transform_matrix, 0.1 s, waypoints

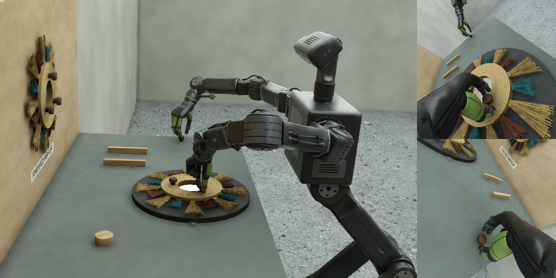R 458 -587 883, 0 0 -100, 70 71 0, 34, tips 14 22 124, 24 71 125, 7 71 125, -10 41 66, -21 39 59. L 400 53 903, -1 0 -100, -12 99 0, 34, tips 15 -22 124, 23 -71 125, 6 -71 125, -10 -40 65, -21 -39 59. Base. Camera 508 1628 1580, -7 -95 -31, -100 6 6
right matrix: -0.711 0.703 -0.002 0.458 0.703 0.711 0.000 -0.587 0.001 -0.002 -1.000 0.883; gripper: 0.034; thumb: 0.014 0.022 0.124; index: 0.024 0.071 0.125; middle: 0.007 0.071 0.125; ring: -0.010 0.041 0.066; little: -0.021 0.039 0.059
left matrix: -0.992 -0.124 -0.005 0.400 -0.124 0.992 0.001 0.053 0.005 0.002 -1.000 0.903; gripper: 0.034; thumb: 0.015 -0.022 0.124; index: 0.023 -0.071 0.125; middle: 0.006 -0.071 0.125; ring: -0.010 -0.040 0.065; little: -0.021 -0.039 0.059
base: 0.000 0.000 0.000

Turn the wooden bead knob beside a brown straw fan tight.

right matrix: -0.706 0.708 -0.004 0.458 0.708 0.706 -0.002 -0.587 0.002 -0.005 -1.000 0.883; little: -0.022 0.039 0.059
left matrix: -0.970 -0.242 -0.006 0.399 -0.242 0.970 -0.003 0.052 0.007 -0.001 -1.000 0.903; ring: -0.010 -0.040 0.066
